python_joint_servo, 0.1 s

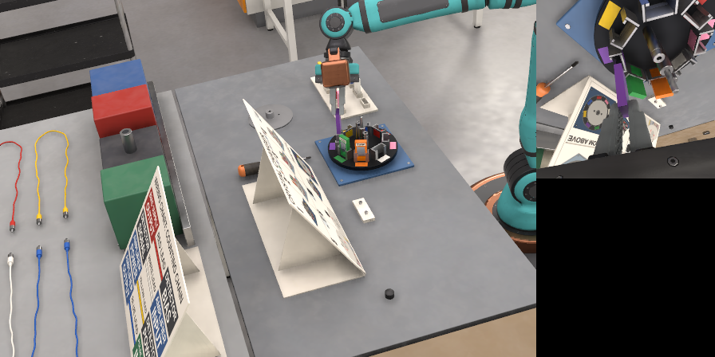R joints 1 -5 104 34 79 -90, 623 113 1003, 6 54 -84, -99 12 0, 9. Camera 632 1678 2041, 10 -78 -62, -99 -3 -12
arm.servo_j([0.015, -0.081, 1.814, 0.587, 1.377, -1.577])
arm.gripper.move(0.009)

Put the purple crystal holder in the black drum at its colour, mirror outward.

arm.servo_j([0.011, -0.074, 1.831, 0.595, 1.362, -1.593])
arm.gripper.move(0.000)
